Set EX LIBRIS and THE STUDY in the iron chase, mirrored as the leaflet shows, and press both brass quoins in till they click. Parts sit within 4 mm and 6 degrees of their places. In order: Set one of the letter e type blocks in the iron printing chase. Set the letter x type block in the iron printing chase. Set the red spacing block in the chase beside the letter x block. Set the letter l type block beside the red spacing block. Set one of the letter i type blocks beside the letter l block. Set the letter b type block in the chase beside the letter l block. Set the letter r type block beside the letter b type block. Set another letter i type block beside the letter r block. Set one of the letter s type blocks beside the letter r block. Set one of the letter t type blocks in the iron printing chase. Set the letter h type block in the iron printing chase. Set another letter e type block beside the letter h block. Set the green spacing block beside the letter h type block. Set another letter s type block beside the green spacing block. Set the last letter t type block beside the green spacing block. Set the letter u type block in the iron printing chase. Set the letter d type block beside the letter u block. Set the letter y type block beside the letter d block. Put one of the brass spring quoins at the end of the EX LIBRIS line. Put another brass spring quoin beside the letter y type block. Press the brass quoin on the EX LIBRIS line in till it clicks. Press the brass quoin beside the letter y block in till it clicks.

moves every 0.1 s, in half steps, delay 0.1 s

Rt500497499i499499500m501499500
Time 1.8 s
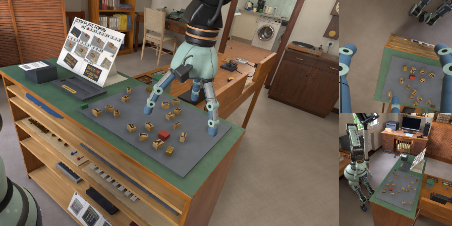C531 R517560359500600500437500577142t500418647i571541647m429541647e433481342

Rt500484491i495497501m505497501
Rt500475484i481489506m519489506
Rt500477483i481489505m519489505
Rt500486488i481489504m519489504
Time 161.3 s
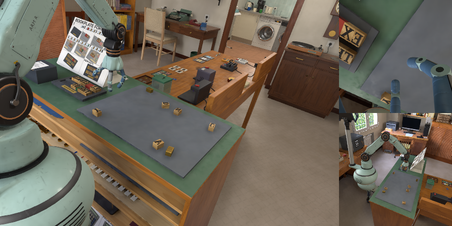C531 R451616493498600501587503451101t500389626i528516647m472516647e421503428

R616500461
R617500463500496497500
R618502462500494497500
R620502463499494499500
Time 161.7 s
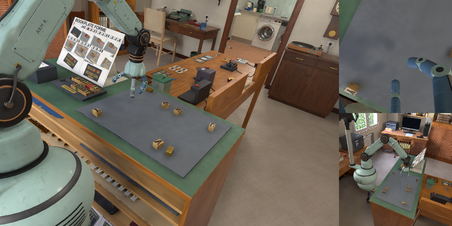C531 R474616485498600501589502454101t500389626i528516647m472516647e434505426

R617500463499494499500
R618500462500494497500
R618500462500494497500
R615500464499496499500
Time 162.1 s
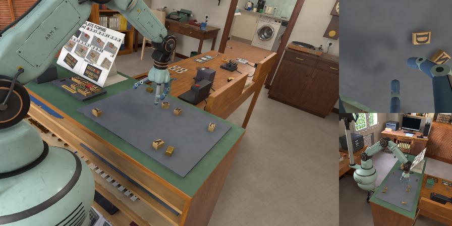C531 R504616476499600501591502459101t500389626i528516647m472516647e448510423

R617502463499496499500
R620502463500496497500
R620500463500496497500
R617500463499496499500
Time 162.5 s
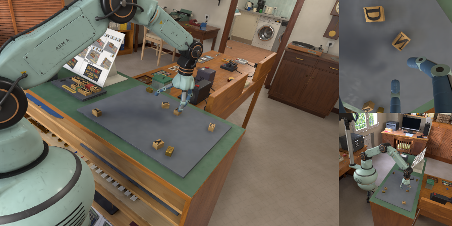C531 R530616467499600500593501462101t500389626i528516647m472516647e464519420

R617502463499496499500
R610508467500496497500
R601512469
R569520479
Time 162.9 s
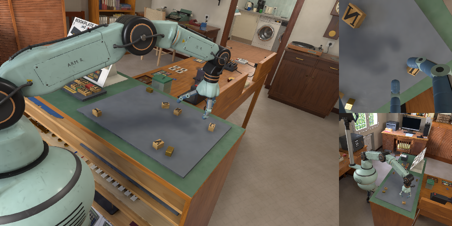C531 R555617459499600500594501465101t500389626i528516647m472516647e480537416

R536528489
R514520498
hold
hold
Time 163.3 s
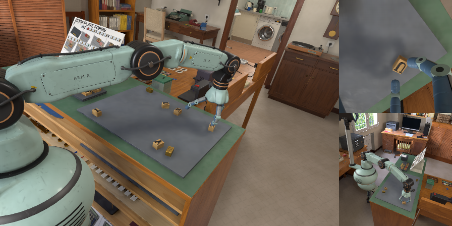C531 R562621457500600500594500465101t500389626i528516647m472516647e487554413

hold
R497518500
R496534498
R497534497
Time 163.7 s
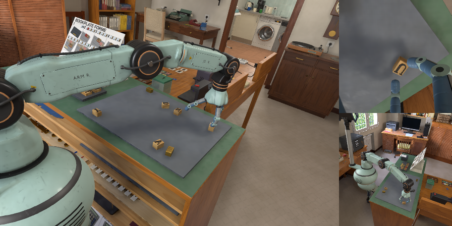C531 R562623457500600500594500465101t500389626i528516647m472516647e487553413

R499524499
R500514500
hold
hold
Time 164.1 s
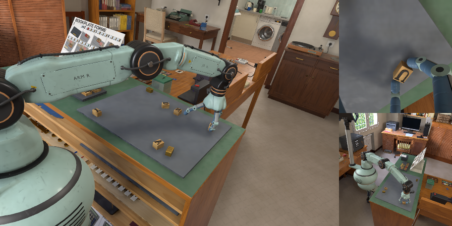C531 R562629457500600500594500465101t500389626i528516647m472516647e487554414

hold
Ri496498500m504498500
hold
Ri496498500m504498500
Ri496498500m504498500
hold
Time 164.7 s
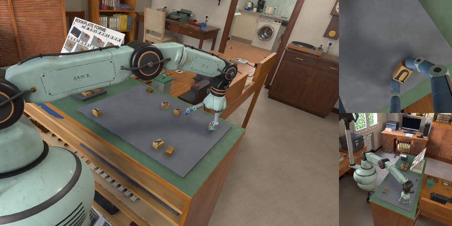C531 R562629457500600500594500465096t500389626i524514647m476514647e487554414

Ri495497499m505497499
Ri494497498m507497498
Ri493497498
Rm507499498
Ri492499498m508501498
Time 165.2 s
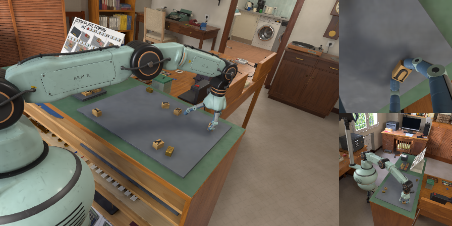C531 R562629457500600500594500465093t500389626i523512647m477512647e487554414

Ri492501498
hold
R500498500
R500482500
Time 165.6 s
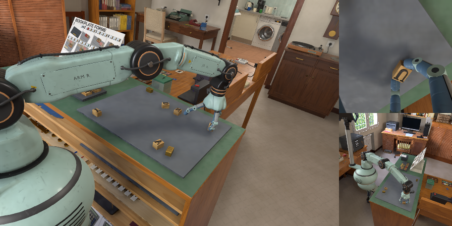C531 R562629457500600500594500465093t500389626i523512647m477513647e487554414

R494462502500498500500
R468448512500490500500
R436446522500480500500
R405462529500470500500
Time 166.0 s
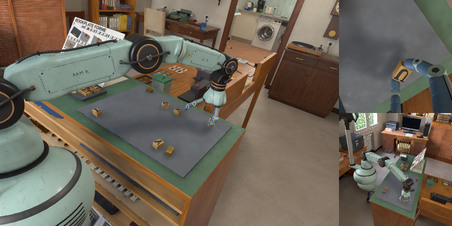C531 R559622458500600500595500468093t500389626i523513647m477513647e484546414

R386482535501460499500
R380494537501450499500
R380498537500446500500
R380500537500442500500
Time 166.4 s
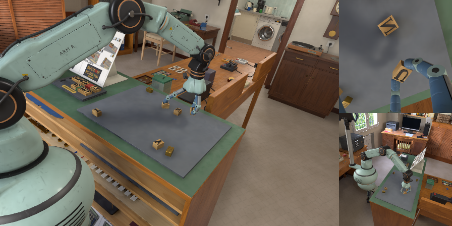C531 R536616465502600501600498497093t500389626i523513647m477513647e468522418

R382500538500438500500
R382500538501436499500
R380500537501432499500
R380498537500430497500
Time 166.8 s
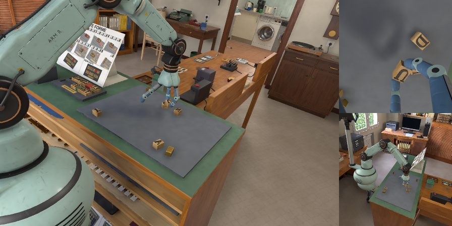C531 R509617474502600503590497543093t500389626i523513647m477513647e452510422

R382498538500430497500
R382500538500428497500
R382500538500426497500
R383498537499426496500
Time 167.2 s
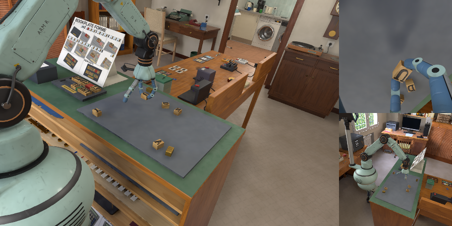C531 R483616482504600505554494584093t500389626i523513647m477513647e436504424

R382500538499426496500
R380500537499428496500
R383500537499432496500
R382500538499434496500
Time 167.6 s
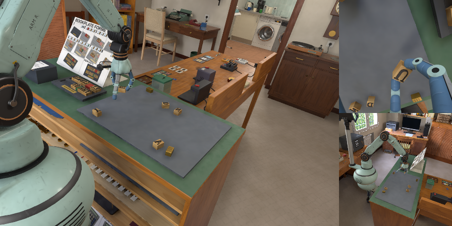C531 R456616491505600506500494600093t500389626i523513647m477513647e422501425

R382498538499436496500
R382500538499440496500
R382500538499444496500
R382502538499448496500
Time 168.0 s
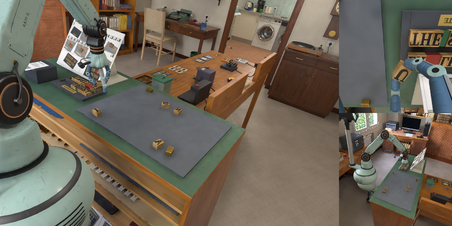C531 R430616499506600508452496588093t500389626i523513647m477513647e409501427

R383502537500454497500
R390508536500460497500
R406514530499470499500
R439524519500484500500
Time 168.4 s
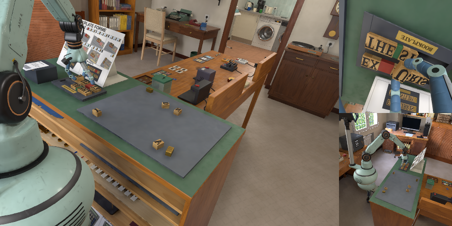C531 R404617507507599509424499565093t500389626i523513647m477513647e398505431

R474528510
R494518502
R499506499
hold
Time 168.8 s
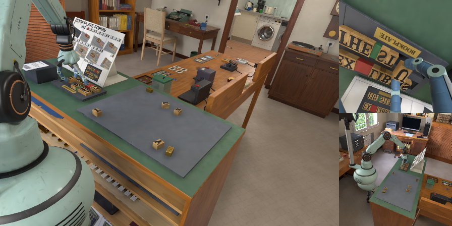C531 R396622510506599509420500559093t500389626i523513647m477513647e395509434

R500500500500498500500
hold
hold
R503510500
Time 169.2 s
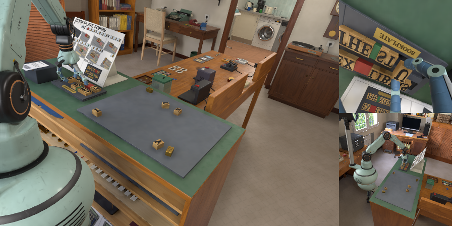C531 R396622510506599509419499559093t500389626i523513647m477513647e395509434

R504520499499500499500
R501522499
R500518500
R499512496
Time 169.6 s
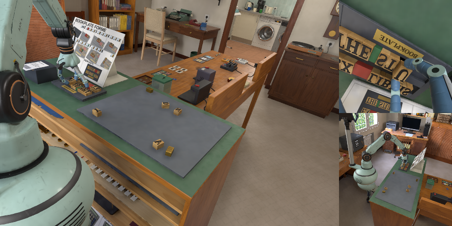C531 R396625510507599509419500559093t500389626i523513647m477513647e395511435

R499506496
R500504500491500505500
R504508504484500509500
R507508505485500510500
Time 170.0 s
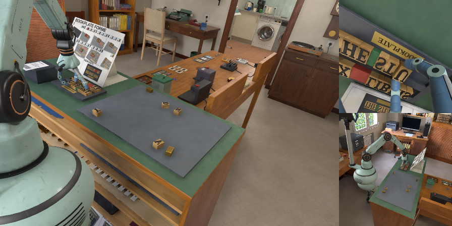C531 R396627509505600506419501559094t500389626i523513647m477513647e395512437

R506504500491500508500
R503500500
hold
hold
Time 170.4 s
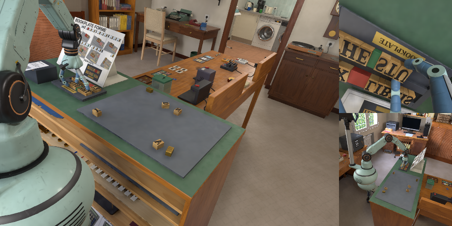C531 R397628510500600499419501559094t500389626i523513647m477514648e397515440

Ri504502500m498501500
Ri503502499m496502500
Ri503502499
Ri504502500m497502500
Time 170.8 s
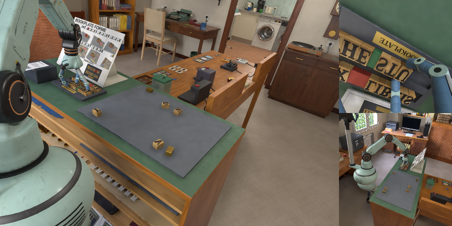C531 R397628510500600499419501559097t500389626i525515647m475515647e397515440

Ri505503501
Rm498501501
Rm499500501
Rm501499501
Rm501498501
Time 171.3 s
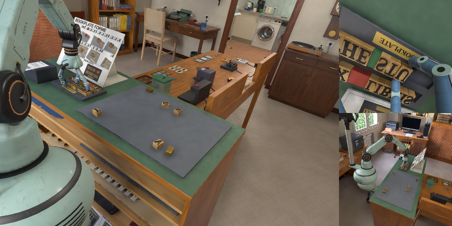C531 R397628510500600499419501559101t500389626i530518647m475515648e397515440

Rm502498500
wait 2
Ri501500500m499501499
R500490500
R501472499
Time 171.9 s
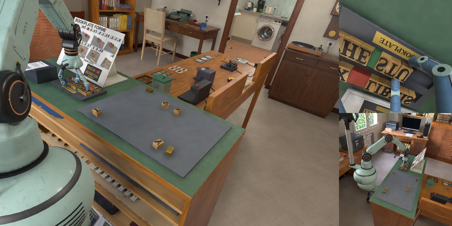C531 R397628510500600499419501559100t500389626i531518648m476514648e397515440

R519456497500510500500i501501500m499501500
R550448493500530500500
R577456490500550500500i501501499
R591476488500568500500m499500499
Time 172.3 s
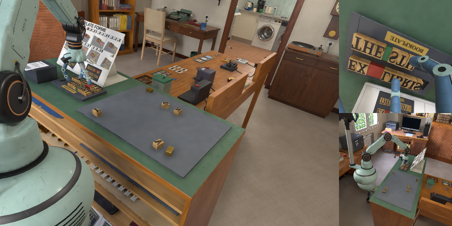C531 R404618509500600499429500571102t500389626i532518647m475515647e400511436

R594490488499578499500
R587498489499580499500i501500500
R581500489500580497500
R577500487501582499500
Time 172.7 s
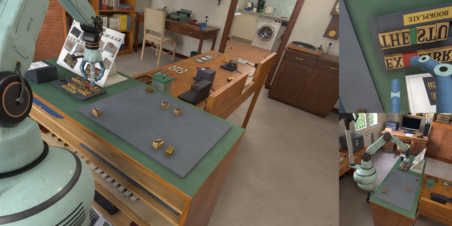C531 R424616506500600499481501598103t500389626i532519647m474515646e409508434

R573500489501582499500
R571500490500582500500
R570500491499580499500
R568500493499580499500
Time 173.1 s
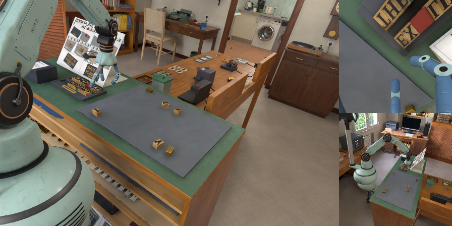C531 R438616504500600500535501594103t500389626i532519647m474515646e417508434

R567502491501580499500
R564500491501580499500
R566500492501582499500
R567500491500582500500
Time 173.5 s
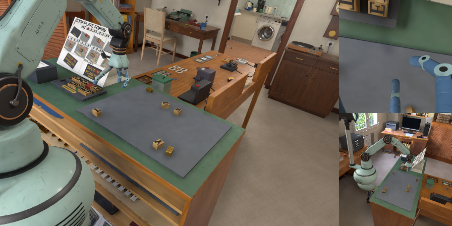C531 R455616502500600500587500550103t500389626i532519647m474515646e424509434

R569500490500582500500
R567500491499580499500
R569502490499580499500
R570500491501580499500
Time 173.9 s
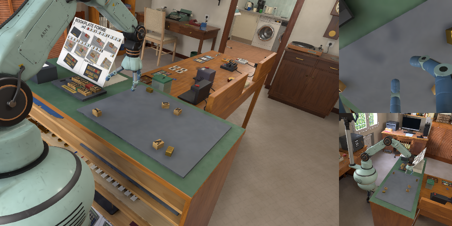C531 R470616500499600499599500489103t500389626i532519647m474515646e432512434

R573500491501580499500
R576500489500580500500
R580500488500580500500
R589502488500580497500
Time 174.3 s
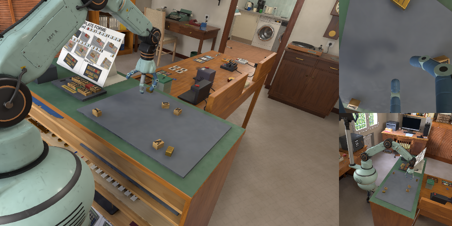C531 R487616498499600500574501433103t500389626i532519647m474515646e441516434

R594504488500576497500
R598508487500572500500
R583518488500554500500
R550528493501526499500
